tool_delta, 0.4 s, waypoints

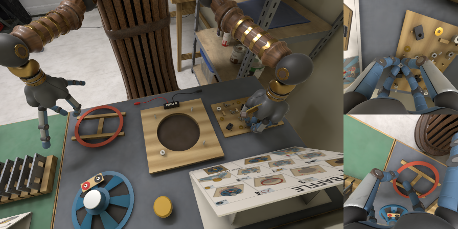R -429 527 373, 0 100 0, 99 0 -13, 24, tips 0 -22 179, 146 0 158, 0 22 178, -146 0 158. L 310 595 344, 0 100 0, -95 0 30, 13, tips 0 16 178, 16 0 178, 0 -16 178, -16 0 178. Base. Camera 621, -3 83 56, 100 4 0

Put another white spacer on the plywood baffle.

R500500500500500499499i500500500m500500500r500500500 L510513476500500501487t500496498i493500496m500507497r507500496 B500500500
